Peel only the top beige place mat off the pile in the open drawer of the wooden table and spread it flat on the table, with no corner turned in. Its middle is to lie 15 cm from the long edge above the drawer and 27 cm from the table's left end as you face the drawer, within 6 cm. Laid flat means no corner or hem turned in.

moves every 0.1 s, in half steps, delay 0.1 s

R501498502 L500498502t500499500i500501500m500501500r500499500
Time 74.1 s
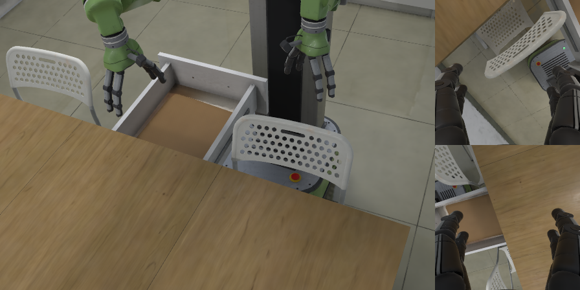C548 R428718490511599490433500426126t518426647i518574647m482574647r482426647e450676566 L537732505495599484456512589126t518574647i518426647m482426647r482574647e562710578

R497498503 L492502500497506497500t500494500i500506500m500506500r500494500
R490498506500502500500 L480506499492516490500t500488500i500512500m500512500r500488500
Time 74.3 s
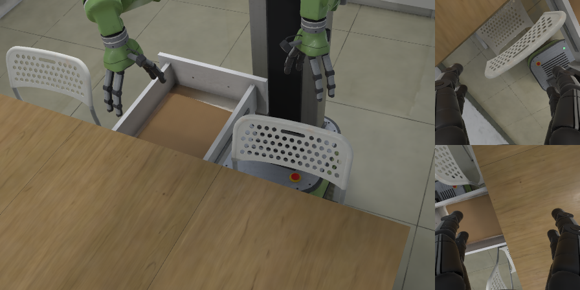C548 R428718491511599490433500426126t518426647i518574647m482574647r482426647e450676566 L537732505495599484456512589126t518573647i518427647m482427647r482573647e562709578

R477500511500506500500 L462508497486528480500t500489500i500511500m500511500r500489500
R465500516500508500500 L446512495480538472500t500491500i500511500m500511500r500489500
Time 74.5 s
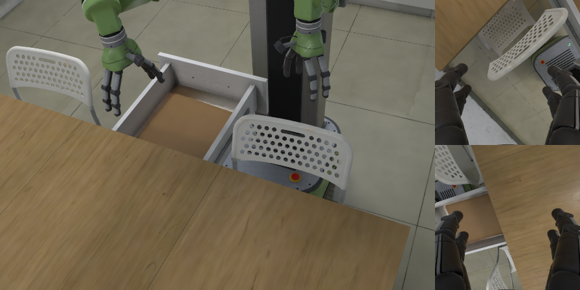C548 R426718491511599490432500427126t518426647i518574647m482574647r482426647e450676566 L534733505499598481464518592113t518564647i518436647m482436647r482564647e562711577

R451498523500510500500 L434512494475546469500t500494500i500511500m500511500r500489500
R441498529500514500500 L429510495471550466500t500495500i500511500m500511500r500489500
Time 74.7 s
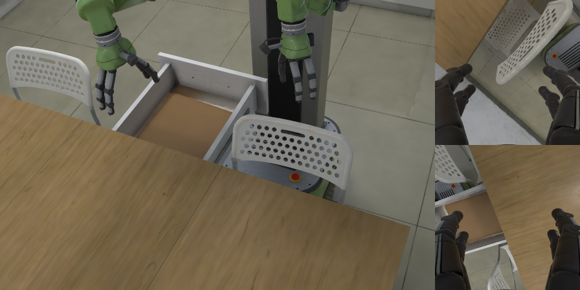C548 R422718493511599490429500429126t518426647i518574647m482574647r482426647e448676566 L527734504506596472482529594101t518559647i518442647m482442647r482558647e562713576

R434498535500516500500 L428508499470552464500t500495500i500504500m500504500r500496500
R426498541500518500500 L430508501472552464500t500493500i500504500m500504500r500496500
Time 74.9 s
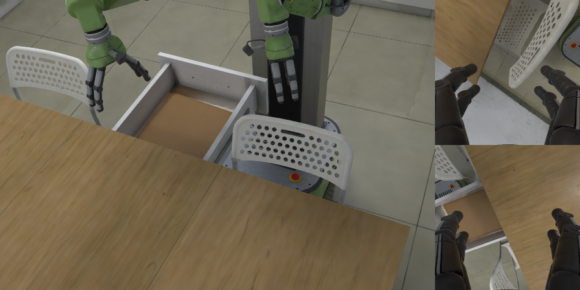C548 R415718496510599489425500433126t518426647i518574647m482574647r482426647e445676568 L520735502513591460505540592091t518556647i518448647m482448647r482551647e561715575

R420498546500520502500 L433506504472552464500t500497500i500501500m500501500r500499500
R419500552500520502500e466498522 L436504509474550465500t500496500i500515499m500515499r500485499
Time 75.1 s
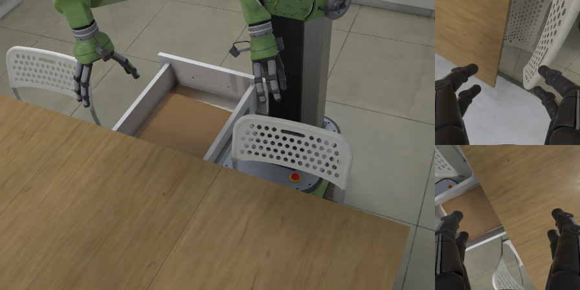C548 R406718500509599488421500439126t518426647i518574647m482574647r482426647e442676570 L512736502516584448528547584086t518552647i518450647m482450647r482550647e560716574

R418500558500520500500e465496526 L439504512474550463500t500501500i500502500m500502500r500498500
R416498564500522500500e465496526 L441506514475550461500t500498500i500502500m500502500r500498500
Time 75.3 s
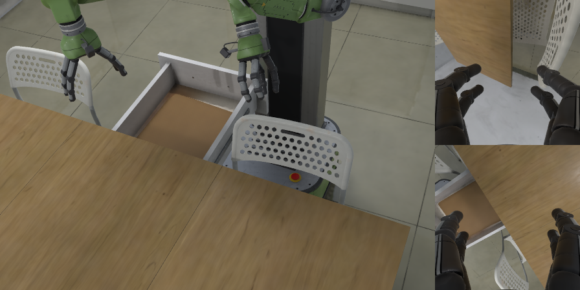C548 R397718506508599488417500445126t518426647i518574647m482574647r482426647e438677572 L505736503517576437550549571078t518550647i518456647m482456647r482544647e559717574

R419498566500524500500e466498529 L442504518475550461500t500498500i500495500m500495500r500505500
R421498569500522502500 L445502521473548460500
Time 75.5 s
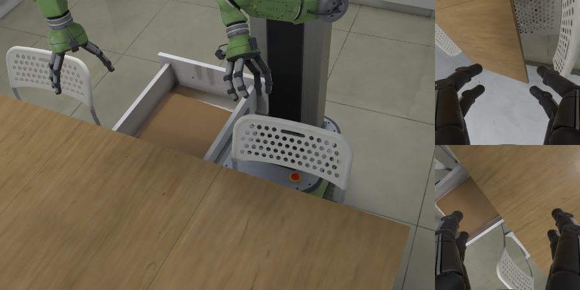C548 R387718513508599487412500453126t518426647i518574647m482574647r482426647e434676576 L498737504515566427570545555079t518550647i518455647m482455647r482545647e558718574

R426498572501522502500 L449502522473548460500
R432498576502522500500 L451502523473548460500
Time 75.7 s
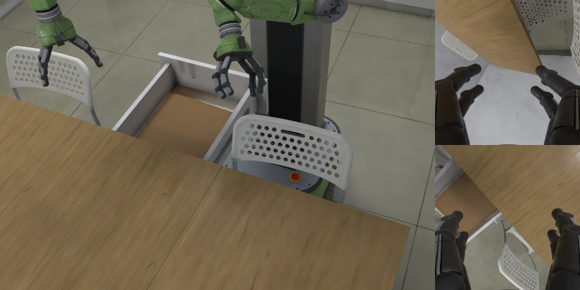C548 R378719521506599486408500460126t518426647i518574647m482574647r482426647e431676579 L491737506510556418585538537080t518549647i518453647m482453647r482547647e558719574

R436496573500520500500 L451502523473546458500
R443498570500520502500 L451500523471546458500e508500502
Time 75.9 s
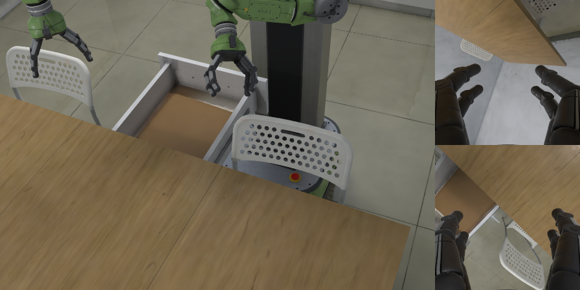C548 R369718531505599485405501469126t518426647i518574647m482574647r482426647e426676584 L484737509502544410597523513080t518549647i518452647m482452647r482548647e559720575

R450498568501518502500 L452502525469546457500e512500503
R459498564502516500500 L454502526468546457500e514504501
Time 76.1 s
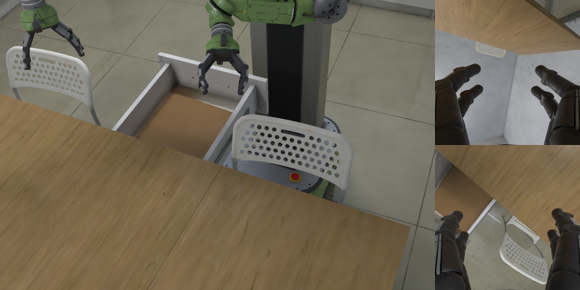C548 R364718537504599485403500475126t518426647i518574647m482574647r482426647e425677586 L479736511495536407599511498080t518549647i518452647m482452647r482548647e559720575

R466498553502514500500 L455500524468544457500e512506501
R474498545500512500500 L455500524467542459500e512504501
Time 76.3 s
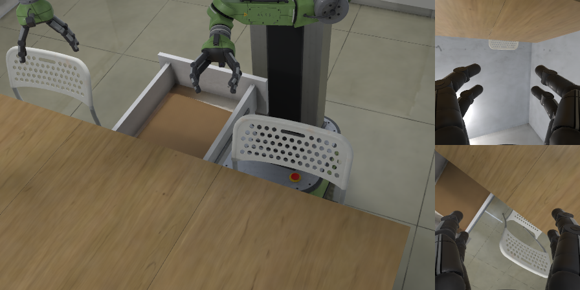C548 R359718544503599485402500482126t518426647i518574647m482574647r482426647e422676590 L472736514481524405597488478080t518549647i518452647m482452647r482548647e561721575

R481498534500508500500 L457502524467540461500e515504500
R490498524501506502500 L456504526465540460500e515504500
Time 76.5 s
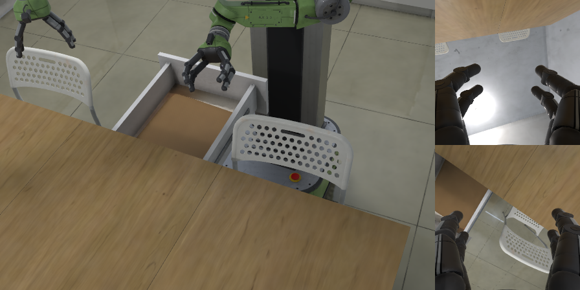C548 R356718548503599485401501485126t518426647i518574647m482574647r482426647e421676592 L466736517470516406589470467080t518549647i518452647m482452647r482548647e562721575

R497498514 L454504528463542460500e516502500
R501498504500500500500 L452506527463544458500
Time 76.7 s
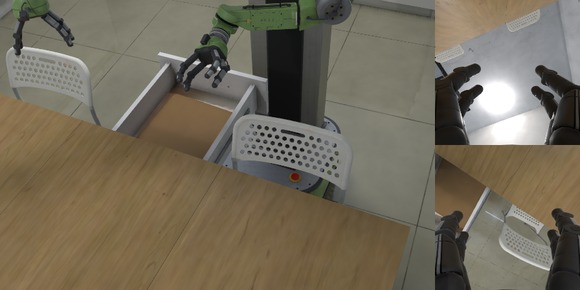C548 R355718550502599485401500487126t518426647i518574647m482574647r482426647e421676593 L462737520461510408581456461080t518549647i518452647m482452647r482548647e563721575

L453506530463544460500
L453510532462542462500
